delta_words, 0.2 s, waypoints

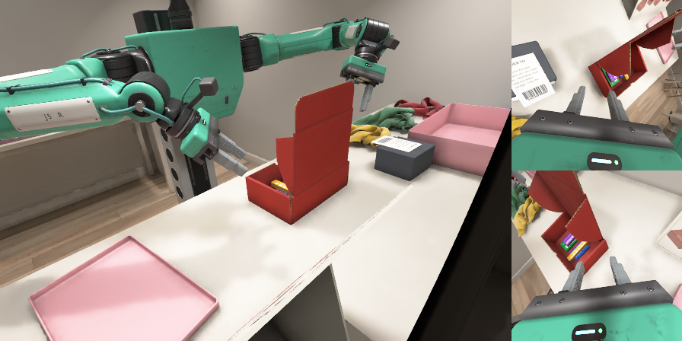R -54 229 486, 67 72 17, 8 16 -98, 50. L 264 202 743, -33 82 -48, -93 -37 0, 44. Base. Camera 1184, -4 46 89, 100 9 0

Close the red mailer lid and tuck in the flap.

R right 19 up 6 near 22 ccw 14 tipright 7 L right 8 down 5 near 25 tipnear 14 cw 15 tipright 1 B500500500
